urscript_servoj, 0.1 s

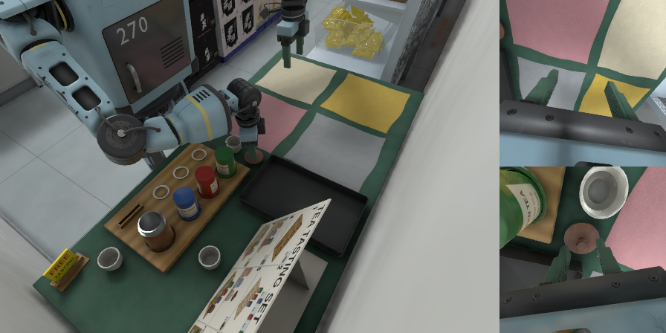R joints 62 9 -82 86 53 -85 40, 398 24 46, 7 6 -100, -57 82 1, 42. L joints 73 63 -70 125 76 -93 64, 367 289 214, 9 1 -100, -8 100 1, 75. Torso joints 520. Base. Camera 777 -453 729, -40 48 -78, 80 60 -4
servoj([1.0850, 0.1648, -1.4316, 1.5045, 0.9255, -1.4830, 0.6984]) # right
rq_move(158) # right
servoj([1.2728, 1.0978, -1.2159, 2.1828, 1.3202, -1.6268, 1.1199]) # left
rq_move(81) # left
set_torso([0.520])
set_base([0.000, 0.000, 0.0000])

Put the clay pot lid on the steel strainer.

servoj([1.0712, 0.1617, -1.4388, 1.4855, 0.9116, -1.4620, 0.6901]) # right
